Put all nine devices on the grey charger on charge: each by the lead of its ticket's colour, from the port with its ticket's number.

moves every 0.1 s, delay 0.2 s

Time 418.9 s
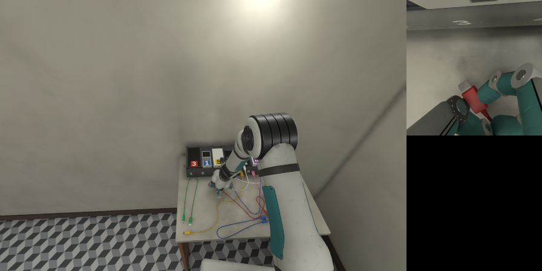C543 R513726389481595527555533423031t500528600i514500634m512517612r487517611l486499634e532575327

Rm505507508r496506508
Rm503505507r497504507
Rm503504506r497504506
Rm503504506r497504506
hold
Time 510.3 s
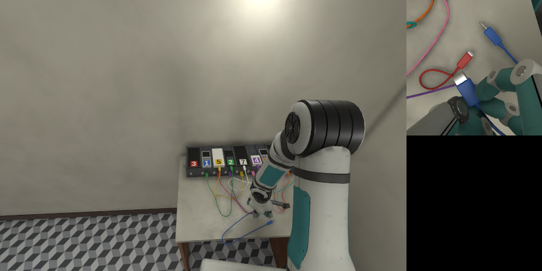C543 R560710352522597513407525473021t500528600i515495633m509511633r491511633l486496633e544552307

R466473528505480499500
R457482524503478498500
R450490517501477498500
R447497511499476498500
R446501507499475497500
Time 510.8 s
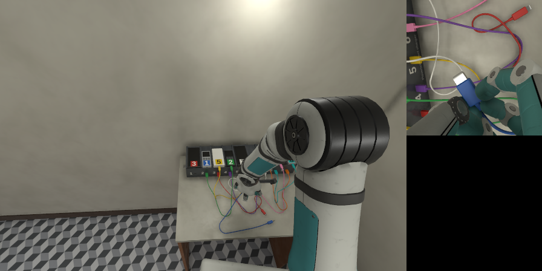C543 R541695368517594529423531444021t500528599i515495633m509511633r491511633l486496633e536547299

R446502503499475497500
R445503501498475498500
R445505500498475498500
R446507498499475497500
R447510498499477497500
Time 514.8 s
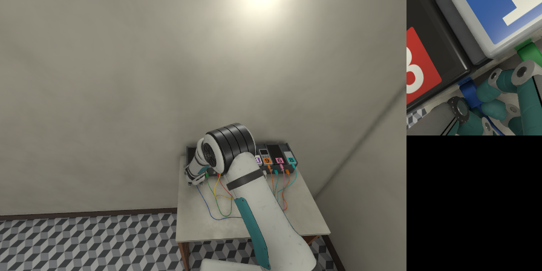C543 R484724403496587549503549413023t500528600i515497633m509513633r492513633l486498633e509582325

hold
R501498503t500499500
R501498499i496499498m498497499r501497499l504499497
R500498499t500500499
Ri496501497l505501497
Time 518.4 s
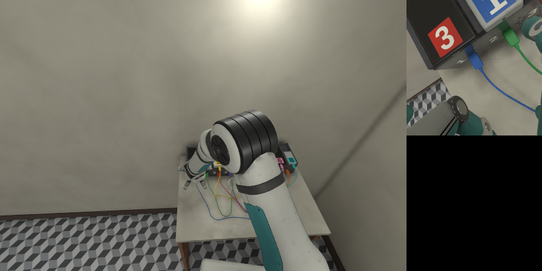C543 R484703392496587550503550413110t500528603i577475647m547566647r453565647l423475647e513563312

Rt500476530
Rt500486513
hold
Ri498501496m499499495r501499495l502500495
hold
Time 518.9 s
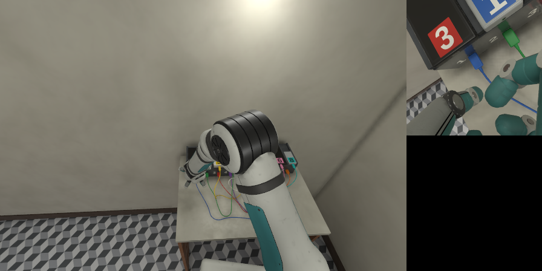C543 R484703392496587550503550413022t500500647i527491611m517523612r483523612l473491612e513563312

hold
Rt500504495i492503503l508503503
Rt500518483i492503503l508503503
Rt500519481i502499507l498500507
Rt500517478i507497508l493498508
Rt500511480i509497509l492497509
Rt500508480i506498507l494498507
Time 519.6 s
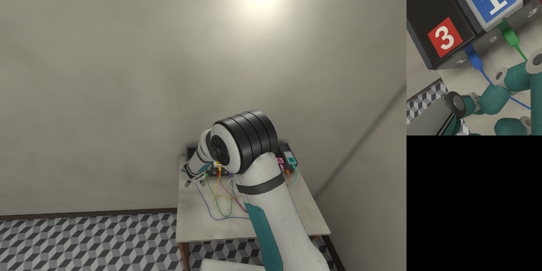C543 R484703392496587550503550413030t500515633i520494613m516522608r484522608l480493612e513563312

Rt500505480i504499507l496499507
Rt500503485i504499506l496499506
Rt500501491i504499506l496499506
Ri504499506l496499506
Ri504499506l496499506
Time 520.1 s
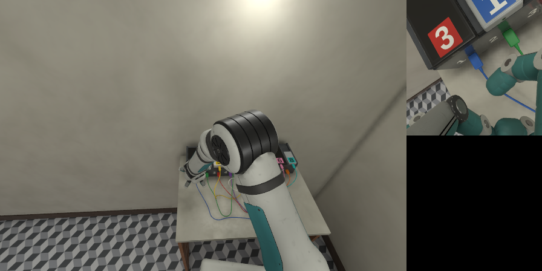C543 R484703392496587550503550413039t500528602i531490626m516522608r484522608l469490625e513563312

Ri504498506l496499506
R502499498500501500500i505498505l496498505
R509497494499503500500i505498505l495498505
R519495489498507501500i506498505l495498505
R534500480496513502500i505498505l495498505
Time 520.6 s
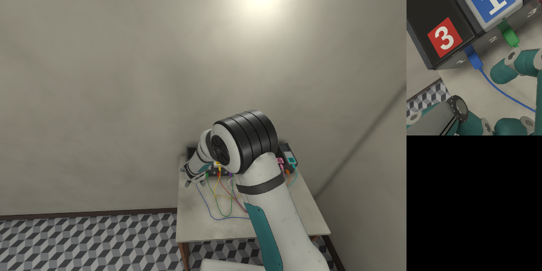C543 R485703391496587549502550413039t500528600i537488634m516522608r484522608l463488634e513562311

R545506473494519503500i506498504l495498505
R550509471493524503500i506498504l494498504
R550510471493527504500i506498504l494498504
R550511470494529504500i506498504l494498504
R550511470494531504500i506498503l494498503
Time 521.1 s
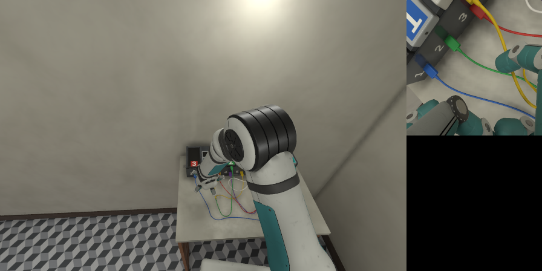C543 R503705381505591542475542413039t500528600i545485641m516522608r484522608l456485641e519558310

R550511470494533503500i507498503l493498503
R551511470495534503500l494498503
R551511471496535503500
R550511471496536503500
R550511471496535502500
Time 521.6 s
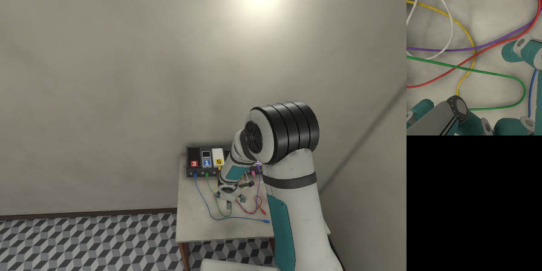C543 R531711364518595524426529439039t500528600i555482646m516522608r484522608l446482646e529557311

R550511471496535501500
R550512471496534501500
R547513473496531501500
R535514480497522500500
R520514488499513500500
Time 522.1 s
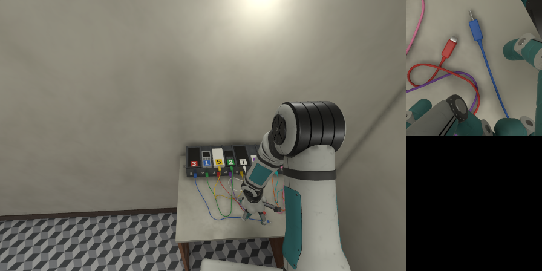C543 R561719346523597501403523503039t500528600i556482646m516522608r484522608l444481647e547561317

R508508495500506500500
hold
R500499499
hold
hold
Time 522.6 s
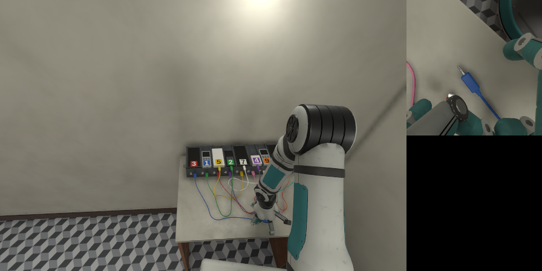C543 R568724342522597495405522520039t500528600i556482646m516522608r484522608l444481647e551564319

hold
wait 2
Ri496501501l505502500
Ri498501501l502501501
Ri497501501l504502500
Ri495502500l505502500
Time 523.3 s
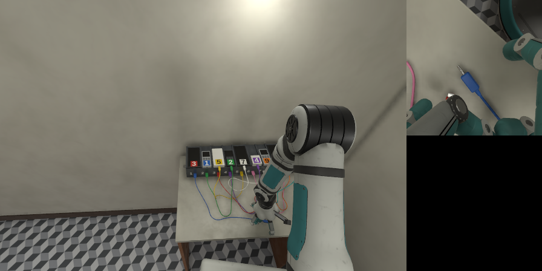C543 R568724342522597495405522520039t500528600i555482647m516522608r484522608l446482647e551564319

Ri495502500
Ri495502500l505502499
Ri495502499l505502499
Ri495502499l505502499
Ri495502499l505501499
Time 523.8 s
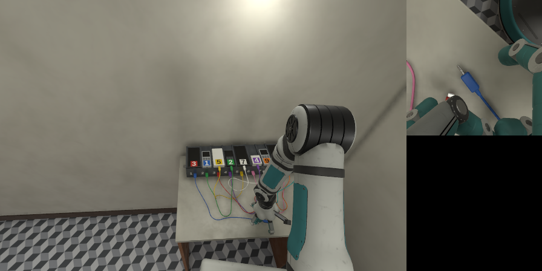C543 R568724342522597495405522520039t500528600i549484647m516522608r484522608l452485647e551564319

Ri495501499l505501499
Ri495501499l505501499
Rt500500501i495501499l505502499
R501500499t500500501i492503498l508503498
R500504499t500500499i492503498l508503498
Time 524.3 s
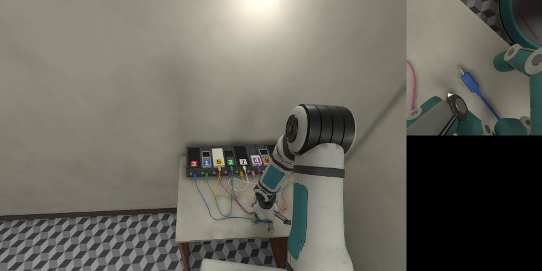C543 R568724342522597495405522520039t500528600i542486646m516522608r484522608l459486645e551564319

R500509499t500500499i492503498l508502498
R500510498500499499500i492502497l508502497
R500509498i492502497l508502497
R500509498i492502497l508503497
R500508499i493503497l507503497
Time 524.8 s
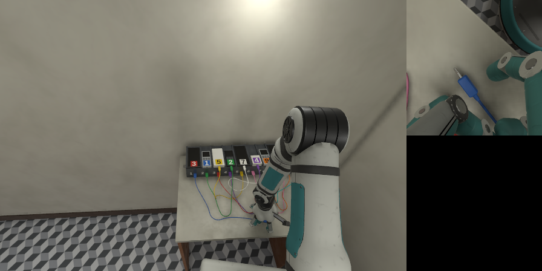C543 R568727341523597495405523519039t500528600i531490643m516522608r484522608l469490642e551567322

R500506499500499500500i493503497l507503496
R501503499i493503496l507502496
R501502499i493502496l507502496
R501503499i493502496l507502496
R501503499i493502496l507502496
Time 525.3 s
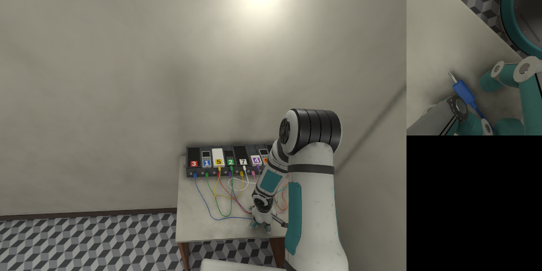C543 R568731341523597495405524518039t500528600i520494638m516522608r484522608l480494637e551570324

R501502499i493502496l507502496
R500501499i494502495l506502495
Ri494502495l506502495
Ri494502495l506502495
hold
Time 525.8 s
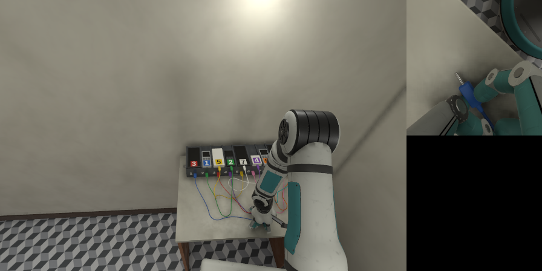C543 R568732341523597495405523518039t500528600i513496633m516522608r484522608l488496632e551571325

hold
R501497499l506500496
R501494499
R501491499
R500488498
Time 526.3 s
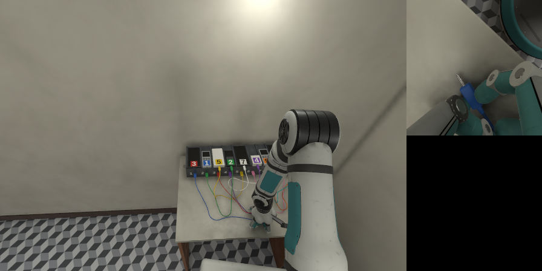C543 R568732341523597495405523518039t500528600i513497632m516522608r484522608l488497632e551571325

R500486498
R500486497
R501487498
R501489499
R501493499
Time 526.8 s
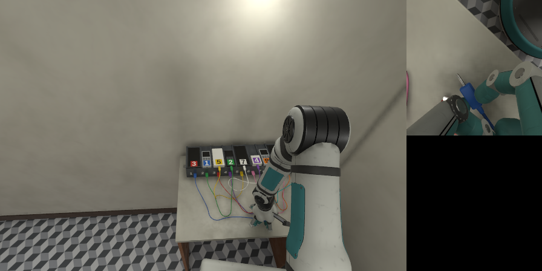C543 R567725341523597495405523518039t500528600i513497632m516522608r484522608l488497632e551566321

hold
hold
hold
Rm495493503r505493503
Rm496495504r504495504
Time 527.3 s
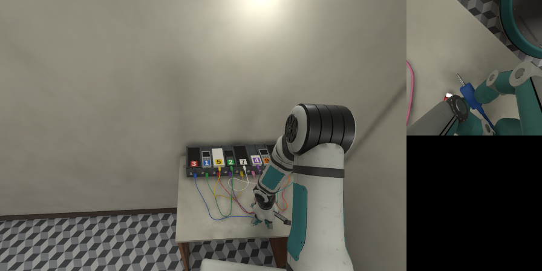C543 R568723341523597495405523518039t500528600i513497632m516522608r484522608l488497632e550563319

Rm503504508r497504508
Rm506508509r494509509
Rm507509509r493509509
Rm505506507r495506507
Rm503504507r497504507
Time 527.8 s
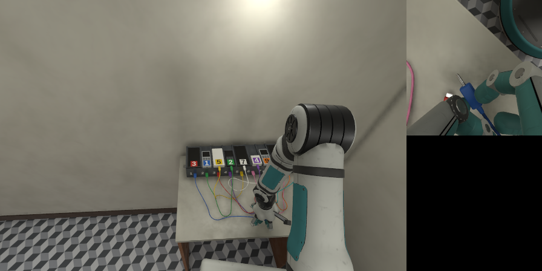C543 R567723341523597495405523518044t500528600i513497632m518525619r482525619l488497632e550563319

Rm503504506r497503506
Rm502503506r498503506
hold
hold
R500498499m502502503r499502503
R501496499r498502503
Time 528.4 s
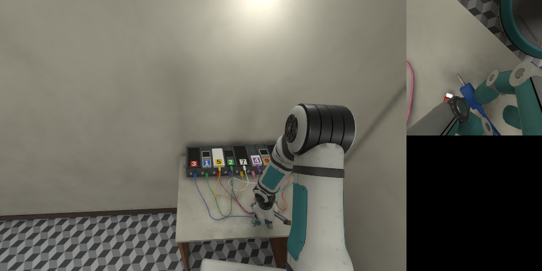C543 R567723341523597495405523518053t500528600i513497632m522531628r478531628l488497632e550563319

R501496499m502502503r498502503
Rm501502503r498502503
Rt500500499m501502503r498502503
Rm501502503r499503503
Rm497497502r503497502
Rm497497502r503497502
Rt500500501m498496502r502496502
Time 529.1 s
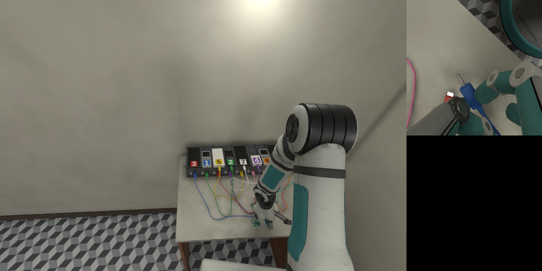C543 R567722341523597495405523518060t500528599i513497632m525535634r474535634l488497632e550562318

Rm498496502r502496502
Rm497496502r503496501
Rm497496501r504496501
Rm496495500r504495500
Rt500500499m496494499r504495499
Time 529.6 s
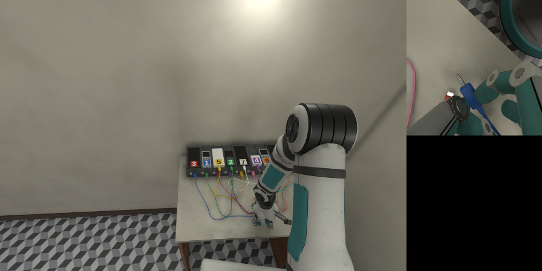C543 R567722341523597495405523518051t500528600i513497632m521529637r478529637l488497632e550562318

Rm496494498r504494499
hold
hold
Rt500500501m497496501r503496501
Rr503496501
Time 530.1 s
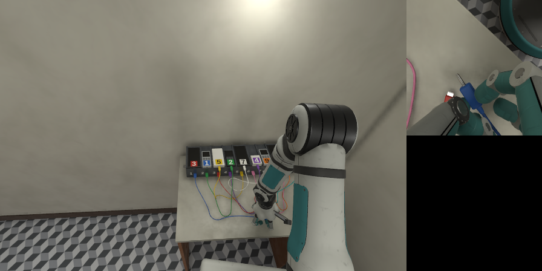C543 R567722341523597495405523518040t500528599i513497632m517522636r484523636l488497632e550562318

Rm496495498r504494497
Rm495494496r505493496
Rm495493496r505493495
Rt500500499m496494497r504494497
Rm496494497r504494497
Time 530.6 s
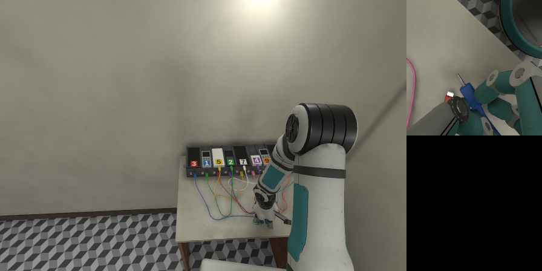C543 R567722341523597495405523518028t500528600i513497632m512516634r489516634l488497632e550562318

Rm496495497r504494497
hold
hold
R499491505502498500500t500500501
R496481512504494500500
